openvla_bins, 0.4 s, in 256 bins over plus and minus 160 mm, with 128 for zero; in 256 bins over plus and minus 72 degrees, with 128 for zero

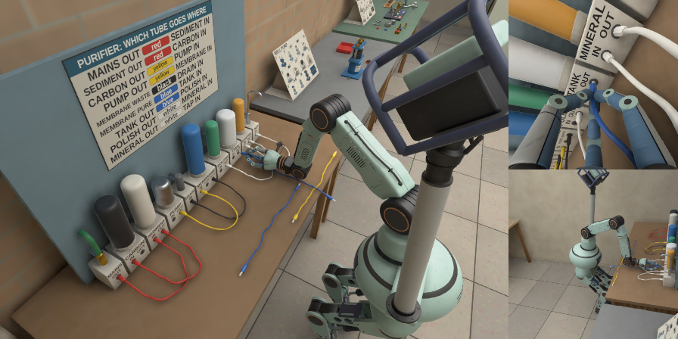R -21 -65 1419, -87 -23 44, 5 85 53, 3, tips 0 -10 148, 7 6 146, -7 6 146. Base. Camera 1766, 0 -73 -68

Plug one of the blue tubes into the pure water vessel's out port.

119 129 136 126 130 126 1 128 128 128 128 128 128 128 128 128 128 128 128
